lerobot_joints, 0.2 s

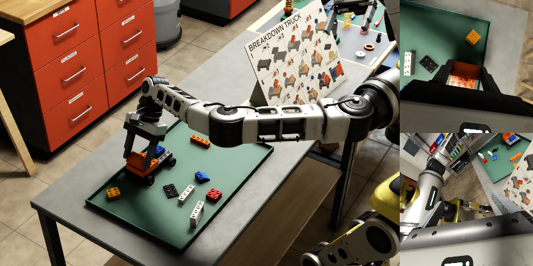R joints 69 39 -35 108 -48 89 -11, 325 -66 1171, -39 79 -48, 89 20 -40, 110. L joints 92 62 -102 64 -110 90 110, 469 575 920, -12 44 -89, 96 27 0, 63. Torso joints 389. Base. Camera -611 1185 1989, 62 -48 -62, -61 -79 -1
{"right_j1.pos": 69.4, "right_j2.pos": 38.8, "right_j3.pos": -35.5, "right_j4.pos": 107.7, "right_j5.pos": -47.7, "right_j6.pos": 89.1, "right_j7.pos": -10.6, "right_grip.pos": 100, "left_j1.pos": 92.4, "left_j2.pos": 61.7, "left_j3.pos": -101.9, "left_j4.pos": 64.4, "left_j5.pos": -110.4, "left_j6.pos": 90.3, "left_j7.pos": 109.6, "left_grip.pos": 57, "t1.pos": 389.4, "forward.pos": 0.0, "left.pos": 0.0, "turn_left.pos": 0.0}

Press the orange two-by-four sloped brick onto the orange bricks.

{"right_j1.pos": 69.4, "right_j2.pos": 38.8, "right_j3.pos": -35.5, "right_j4.pos": 107.7, "right_j5.pos": -47.7, "right_j6.pos": 89.1, "right_j7.pos": -10.6, "right_grip.pos": 100, "left_j1.pos": 92.2, "left_j2.pos": 61.6, "left_j3.pos": -102.0, "left_j4.pos": 64.4, "left_j5.pos": -110.4, "left_j6.pos": 90.1, "left_j7.pos": 109.7, "left_grip.pos": 45, "t1.pos": 389.4, "forward.pos": -0.2, "left.pos": 0.0, "turn_left.pos": 0.0}
